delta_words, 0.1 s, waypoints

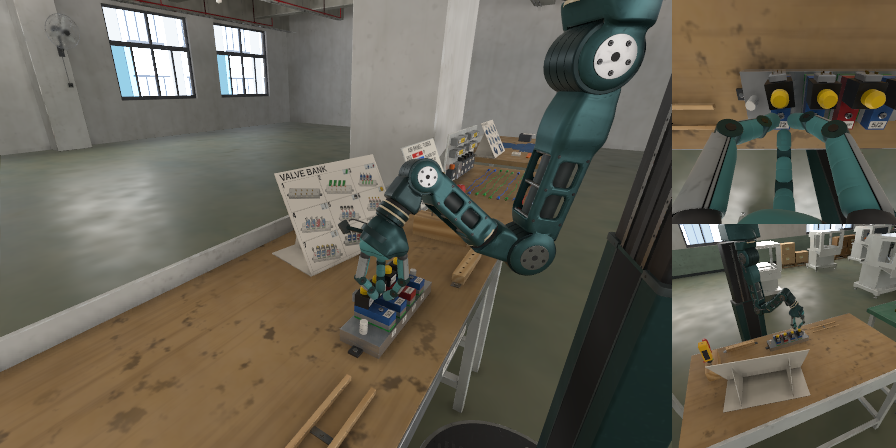R 94 388 588, 0 100 0, 90 0 43, 12, tips 0 -15 152, 12 7 152, -12 7 153. Base. Camera 493, 0 38 93, 100 -1 0

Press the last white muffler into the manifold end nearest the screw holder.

R right 0 ccw 1 close 12t500507501i494496500m508496500 B500500500
